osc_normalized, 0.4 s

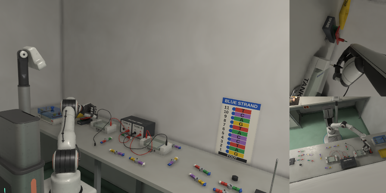R 756 517 91, 74 -52 -44, 58 82 0, 0, tips 25 53 154, 26 80 156, 9 64 89, -14 61 79, -31 60 72. Base. Camera -588 -926 720, 80 56 -21, 59 -81 7

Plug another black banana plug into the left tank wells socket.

[0.008, 0.000, 0.012, 0.000, 0.000, 0.000, 1.00, 0.000, 0.000, 0.000, 0.000, 0.000, 0.000, 0.000, 0.000, 0.000, 0.000, 0.000, 0.000, 0.000, 0.000, 0.000, 0.000, 0.000, 0.000]
